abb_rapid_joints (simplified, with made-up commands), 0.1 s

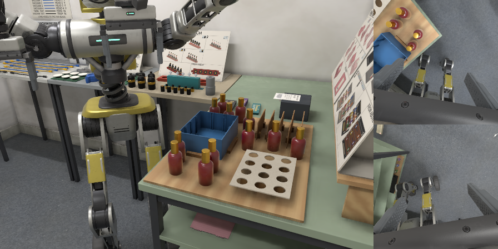R joints -15 128 32 126 -53 78 -132, 318 -248 270, 0 0 -100, 0 -100 0, 110. L joints 122 26 -93 95 -60 98 -110, 397 71 333, 0 0 -100, 0 -100 0, 110. Torso joints 392. Base. Camera 1100 53 478, -89 18 -42, 21 98 -3
T_ROB_R: MoveAbsJ [-15.1,128.3,32.0,126.3,-52.9,77.9,-131.8], v10, fine, tool0;
T_ROB_R: g_MoveTo 110.0;
T_ROB_L: MoveAbsJ [121.9,25.6,-93.2,94.6,-60.3,98.1,-109.5], v10, fine, tool0;
T_ROB_L: g_MoveTo 110.0;
Set_torso [391.8];
Set_base [0.0,0.0,0.0];

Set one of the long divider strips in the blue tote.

T_ROB_R: MoveAbsJ [-15.0,128.3,32.0,126.4,-52.9,77.9,-131.7], v300, fine, tool0;
T_ROB_L: MoveAbsJ [122.0,25.7,-93.2,94.8,-60.3,98.1,-109.5], v300, fine, tool0;
Set_base [1.0,0.0,6.3];
